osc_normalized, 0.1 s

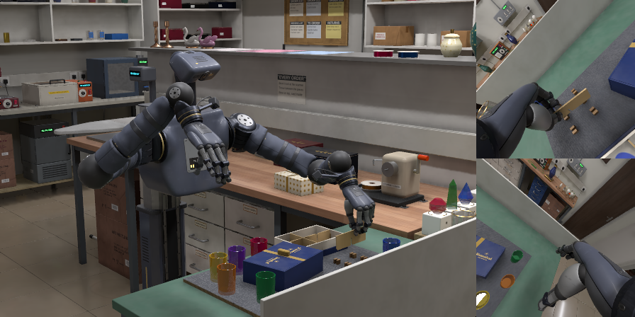R 548 -308 356, 0 0 -100, 100 0 0, 96, tips 15 -12 123, 21 106 124, 4 106 125, -13 107 122, -28 104 102. L 630 193 109, 1 1 -100, -97 23 -1, 0, tips 17 -42 123, 22 -55 124, 3 -53 122, -10 -40 66, -22 -39 60. Base. Camera 1796 -1343 737, -73 66 -21, 67 74 -1

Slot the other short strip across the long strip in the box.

[0.000, 0.000, 0.000, 0.000, 0.000, 0.000, -1.00, 0.000, 0.000, 0.000, 0.000, 0.000, 0.000, 0.000, 0.000, 0.000, 0.000, 0.000, 0.000, 0.000, 0.000, 0.000, -0.043, -0.002, 0.021, -0.016, 0.004, -0.115, 1.00, 0.000, 0.000, 0.000, 0.000, 0.000, 0.000, 0.000, 0.000, 0.000, 0.000, 0.000, 0.000, 0.000, 0.000, 0.000, 0.000, 0.000, 0.000]
